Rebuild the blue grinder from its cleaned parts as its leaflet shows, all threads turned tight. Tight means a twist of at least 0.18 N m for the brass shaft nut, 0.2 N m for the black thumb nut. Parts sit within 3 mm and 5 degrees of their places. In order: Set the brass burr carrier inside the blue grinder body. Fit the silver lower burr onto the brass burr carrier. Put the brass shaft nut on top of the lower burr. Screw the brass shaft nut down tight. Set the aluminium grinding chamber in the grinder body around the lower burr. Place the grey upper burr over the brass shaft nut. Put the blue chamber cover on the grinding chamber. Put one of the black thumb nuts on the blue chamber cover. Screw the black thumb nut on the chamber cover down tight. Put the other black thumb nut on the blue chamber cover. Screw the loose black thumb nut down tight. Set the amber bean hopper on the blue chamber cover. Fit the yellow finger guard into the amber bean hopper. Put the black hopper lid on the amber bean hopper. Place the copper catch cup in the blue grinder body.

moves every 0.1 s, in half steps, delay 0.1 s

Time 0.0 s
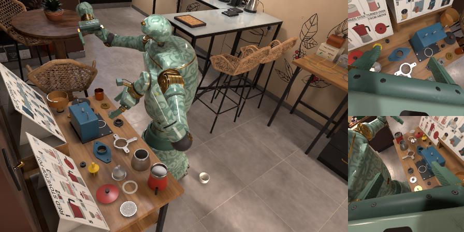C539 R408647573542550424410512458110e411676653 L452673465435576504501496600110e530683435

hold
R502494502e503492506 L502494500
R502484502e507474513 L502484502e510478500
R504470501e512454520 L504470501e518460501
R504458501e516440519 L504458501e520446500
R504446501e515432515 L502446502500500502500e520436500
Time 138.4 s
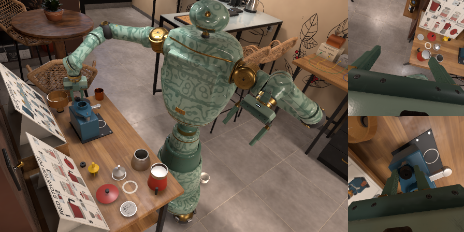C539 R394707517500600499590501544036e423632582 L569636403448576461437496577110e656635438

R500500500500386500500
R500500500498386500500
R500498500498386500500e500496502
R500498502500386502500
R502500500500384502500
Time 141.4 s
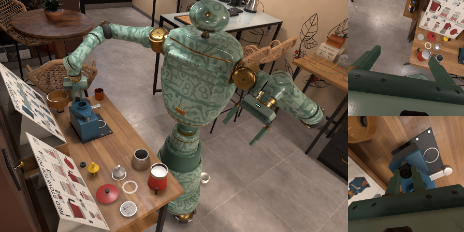C539 R394707516499600498597501523025e423632582 L569636403448576461437496577110e656635438

R501500504502614498500
R501500504500614498500
R500500502500614498500
R502500502500614498500
R502500502500614498500
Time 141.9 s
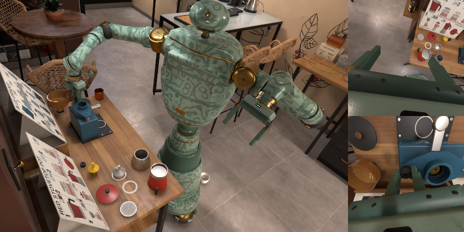C539 R394707516499600499569499427025e423632582 L569636403448576461437496577110e656635438

R502500502500612498500
R502500502500602498500e497492496
R502500502500588498500
R500500502500568500500
R498500502500550500500
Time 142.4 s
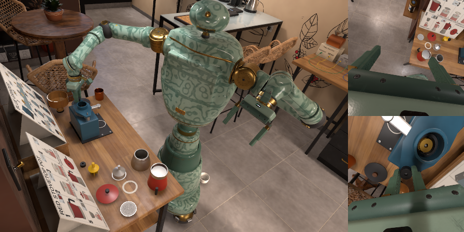C539 R395707517500600499486499401025e422631582 L569636403448576461437496577110e656635438

R498500502500526500500
R498500502500510500500
hold
hold
R498500502500522500500
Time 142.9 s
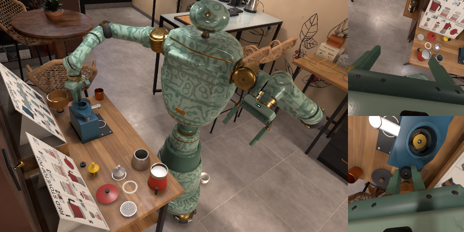C539 R395707516500600499469499405025e422631582 L569636403448576461437496577110e656635438

R498500502500542500500
R498500502500552500500
R498500502500550500500
R500500502500532500500
hold
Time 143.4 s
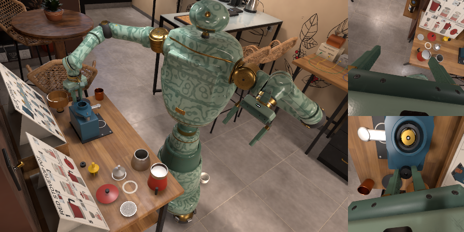C539 R394707517500600499438499422025e422631582 L569636403448576461437496577110e656635438

hold
R500500502500502500515
hold
hold
hold
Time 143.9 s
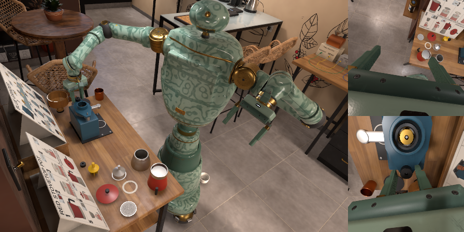C539 R394707517500600499436499423040e423631582 L569636403448576461437496577110e656635438

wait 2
R500492500
R502482500500498500500
R502464500500492500500
R502452498500482498500
R506448487497460496500
